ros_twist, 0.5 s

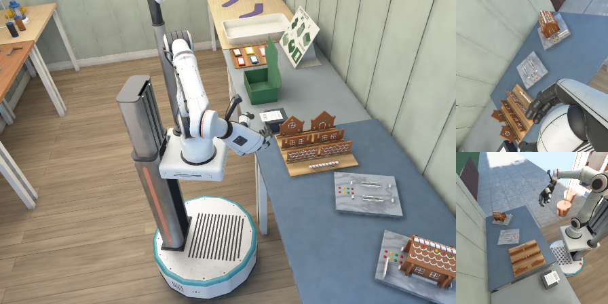R 355 -163 420, 13 93 -33, 69 -33 -64, 47, tips 21 32 177, 33 100 178, 9 100 178, -14 57 93, -31 55 84. Base. Camera 441 -1157 1218, -15 72 -68, 99 13 -8

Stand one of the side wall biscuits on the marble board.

twist: {linear: {x: 0.068, y: 0.114, z: -0.023}, angular: {x: -0.12, y: 0.58, z: 0.36}}
gripper: {position: 0.046}
thumb: {thumb_x: 0.000, thumb_y: -0.005, thumb_z: 0.000}
index: {index_x: 0.000, index_y: 0.004, index_z: -0.002}
middle: {middle_x: 0.002, middle_y: 0.003, middle_z: 0.001}
ring: {ring_x: 0.000, ring_y: 0.001, ring_z: 0.005}
little: {little_x: 0.000, little_y: 0.000, little_z: 0.000}
cmd_vel: {linear: {x: 0.000, y: 0.000}, angular: {z: 0.000}}
